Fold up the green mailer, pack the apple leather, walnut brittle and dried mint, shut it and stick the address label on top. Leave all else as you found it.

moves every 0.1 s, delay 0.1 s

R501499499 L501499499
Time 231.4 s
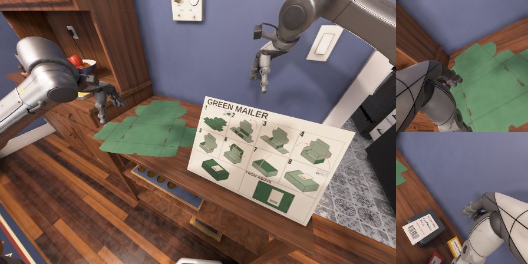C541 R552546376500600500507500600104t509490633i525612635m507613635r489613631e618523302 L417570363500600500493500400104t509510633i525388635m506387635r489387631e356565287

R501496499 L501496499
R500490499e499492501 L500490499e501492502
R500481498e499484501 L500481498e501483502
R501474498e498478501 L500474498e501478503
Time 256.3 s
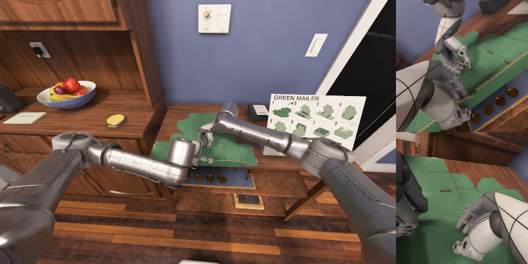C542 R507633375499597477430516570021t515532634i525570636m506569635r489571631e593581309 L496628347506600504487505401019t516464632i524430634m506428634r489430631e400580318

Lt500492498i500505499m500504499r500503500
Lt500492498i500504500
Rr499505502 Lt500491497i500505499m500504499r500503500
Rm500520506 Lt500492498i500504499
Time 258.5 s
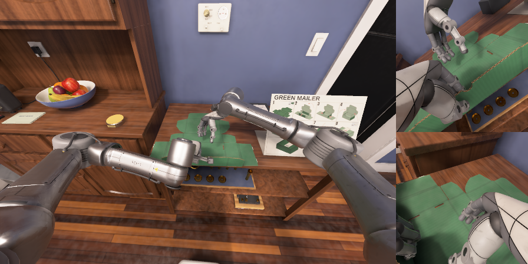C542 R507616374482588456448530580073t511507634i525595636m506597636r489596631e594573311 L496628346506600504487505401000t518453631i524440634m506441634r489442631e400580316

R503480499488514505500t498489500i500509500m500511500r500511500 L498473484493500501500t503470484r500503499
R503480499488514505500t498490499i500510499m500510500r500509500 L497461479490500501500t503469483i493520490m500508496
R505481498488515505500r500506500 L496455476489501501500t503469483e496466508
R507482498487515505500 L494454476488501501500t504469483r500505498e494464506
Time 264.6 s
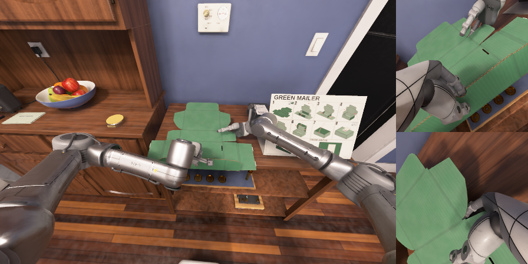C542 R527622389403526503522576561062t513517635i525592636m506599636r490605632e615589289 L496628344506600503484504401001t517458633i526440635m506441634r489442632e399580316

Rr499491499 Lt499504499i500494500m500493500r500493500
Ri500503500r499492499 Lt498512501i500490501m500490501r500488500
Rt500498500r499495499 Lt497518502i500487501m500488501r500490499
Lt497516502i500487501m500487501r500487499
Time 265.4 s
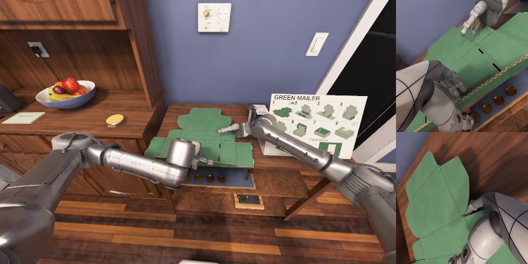C542 R527622389403525504522577560076t511505634i525598635m506596636r488596631e615590289 L496628345506600503484504401049t513481634i525415636m506417635r489417631e399580316

Li500497500m500495500
Ri501498500
Lt500501500
hold
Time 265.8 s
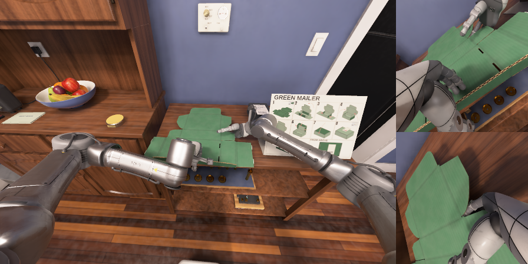C542 R527622389403525504522577560075t511505634i525596635m506596636r489596631e615590289 L496628345506600503484504401061t512488634i525410636m506410635r488409631e399580316

hold
Ri500499500
hold
Rr500502500
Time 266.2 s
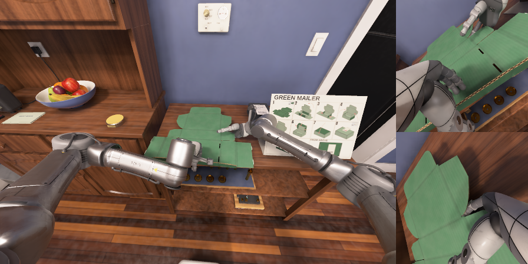C542 R527622389403525504522577560075t511505634i525596635m506596636r489596631e615590289 L496628345506600503484504401062t512488634i525410636m506410635r488409631e399580316

Ri499500501 L501502499501499499500
L503504501503498498500
L504506502504498497500
L504506502504498497500
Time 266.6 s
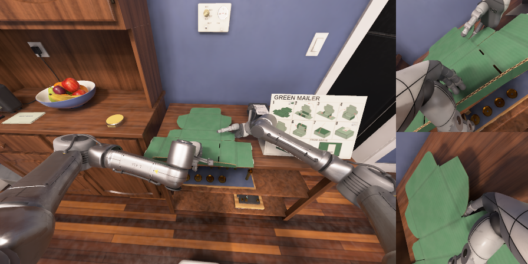C542 R527622389403525504522577560075t511505634i524596636m506596636r489597631e615590289 L497629346507600506486507401062t512488634i525410636m506410635r488409631e400581316

L504506502503498497500
L504505502503498497500
Ri500500499 L504505502504497497500
L504506502504497497500
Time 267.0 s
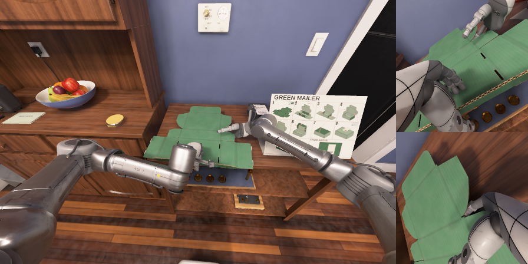C542 R527622389403525504522577560075t511505634i524596636m506596636r489597631e615590289 L498630348512599510490512401062t512488634i525410636m506410635r488409631e400585315

Ri501500499 L504506502504498498500
L504506502503498498500
L503508501502498498500
L502511500e501504499
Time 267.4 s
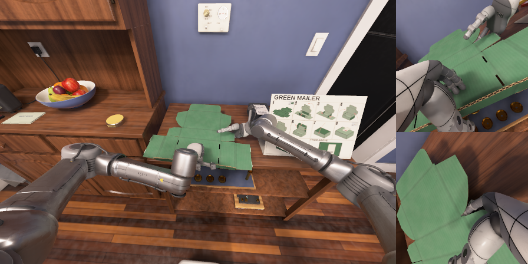C542 R527622389403525504522577560075t511505634i525596635m506596636r489597631e615590289 L500632349515598516494517402062t512488634i525410636m506410635r488409631e402589313

Rm500500499 L500513498e501503499
Ri500499501 L499515497e501504498
L499519496e500506497
L499522495
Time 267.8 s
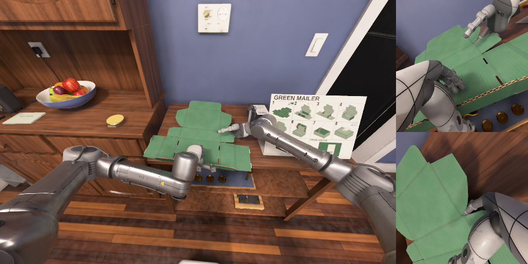C542 R527622389403525504522577560076t511505634i525599635m506596635r489597631e615590289 L500635350515597518495519402062t512488634i525410636m506409634r489409631e402591313

Ri501495501m500500501 L499521495m500501503r500501500
L499519496
Ri502494500r498501500 Lm500504504r500504501
Ri502494500 Lm499505505
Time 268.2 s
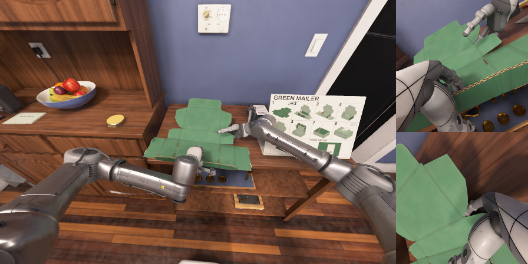C542 R527623390403524504522577560077t511505634i524599636m506597636r490597631e615590290 L500637350515597521495522403064t512488634i525410636m507406633r489407631e402593312

Ri502494500 Lm499506505r499505501
Ri501494501 Lr499505500
R497497499503499499500i501493501 Lm499506504r499505500
R493490499508498498500m501499499 Lm499507504
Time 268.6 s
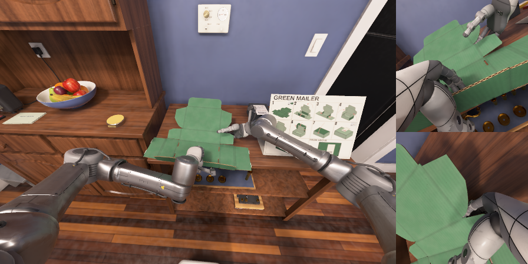C542 R527623390403525504522577560076t511505634i525598635m506597636r489597631e615590290 L500636350515596522495523403063t512488634i525410636m507407634r489409632e402593312

R488483499512496496500i501493500
R485481498514495495500 Lm499507504
R485483496515495495500 Lm499508504r501501499
R488491490516495496500m499500500
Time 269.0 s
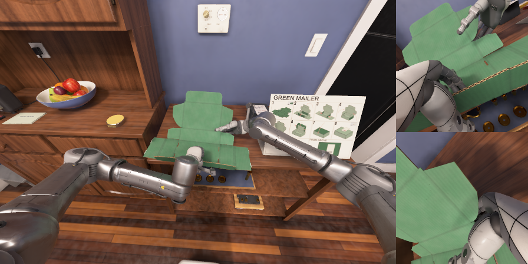C542 R523616390404529503522565573073t511505634i526594635m507596635r488598631e615590290 L500636350515596522495523403063t512488634i525410636m507408635r488412632e402593312

R491497486517495496500i500498500r501499500 Lr501499500
R492498483517495496500i500499500 Lm500510503r500498500
R491499482516495496500i499499500m500500501 Lr500498500
R491500483514495496500 Lm500511502
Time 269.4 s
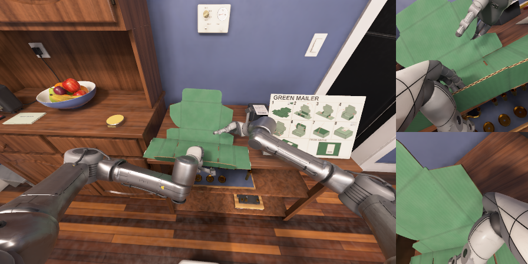C542 R521614385406533505521545587075t511505634i526595635m506597635r489598631e616595285 L500636350515596522495523403064t512488634i525410636m506406636r489411631e402593312

R491500483513495496500 Lm500512502r500499500
R491500483512495496500r500498500e497505500 Lm500513502
R491501483512495496500i499496501m500498500
R491502483511496497500m500497500r500497500 Lm500514502
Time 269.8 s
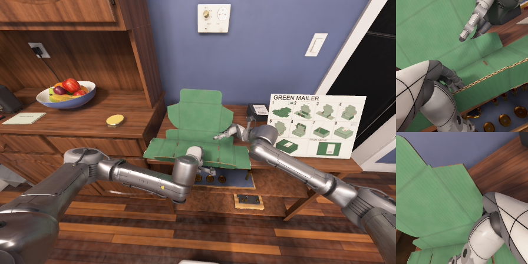C542 R520614379407535508519529594076t511505634i526597635m506598636r489599631e617602279 L500636350515596522495523403064t512488634i525410636m506407636r489410631e402593312

R491503483511497497500r500496500 Lm500514501
R491503484511498496500i499495500m500496499 Lm500515501
R490504483511498496500i499495500r500494501
R489505479511498496500i499494500m500496499r499494501 Lm500516501
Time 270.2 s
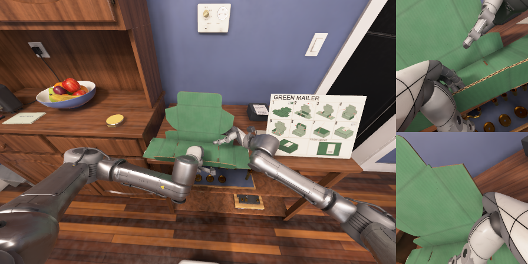C542 R519615374408536513519511598077t511505634i525598635m507598635r489600631e616610271 L500636350515596522495523403063t512488634i525410636m507407635r489410631e402593312

R489506477511498495500i499494500m500495500r499493501
R488509476510498495500r499492500
R488511478509497495500
R487513480507497496500i499493501m500494500r500492500
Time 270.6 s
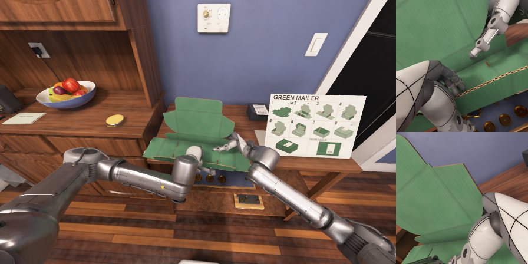C542 R519618366409535520519495598076t511505634i525598635m507598635r489600631e612620261 L499636350515596522495523403061t512488634i525410636m506413634r489410631e401593312

R488514483506497496500r499490500 Lm501509503
R488515485505498495500 Lm501508503
R488514488504498495500i499495500r498488501 Lm501507503
Ri499499499m499496499 Lm501506504
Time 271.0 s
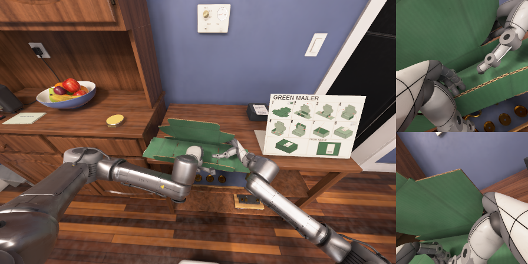C542 R517622361409534523519483597071t511505634i524592636m507594635r490598631e608627252 L499636350515597522495523403060t512488634i525410636m506414634r489410631e401593313

Ri500503500m500502500r499491500 Lm501505504
Ri501505500m500504500r499492500
Ri501505500r499493500 Lm500504504
Rr499494500 Lm500503504
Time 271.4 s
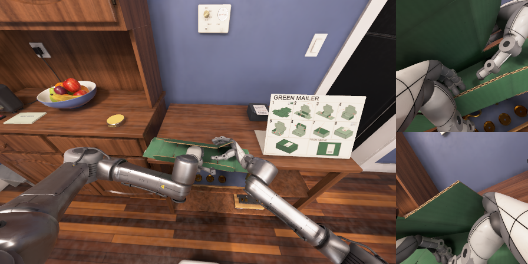C542 R517622360410536523517482597073t511505634i524594636m507594635r488595631e608628251 L500636350515597522495523403060t512488634i525410636m507414634r489410631e402593313

Lm500502505
Rr500495500 Lm501501505
R497503501497500498500t500503500i500498500m500497500r500497500 Lm501500505
R498498508493500496500t501506500i500494500m500494500r501499500
R500494514490500495500t501509500i500491500m500491500 Lm501499505
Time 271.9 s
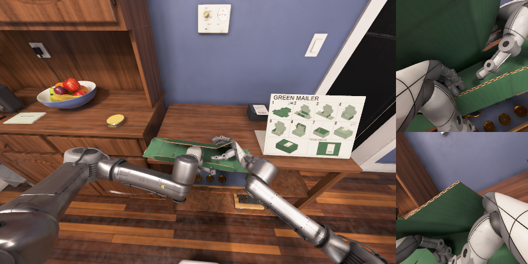C542 R517622361410536523517482597075t511505634i525597636m507596635r488595631e608627252 L500636350515596522495523403060t512488634i525410636m506413635r489410631e402593313

R501492517488500494500t502510500i500490500m500489500e515463548
R501492518488500494500t502511500i500489500m500490500r500501500 Lm501498505
R501493518488500496500t500507500i500496500m500498500r500499500 Lm501497505
R501494519488500499500t500498500m500499500
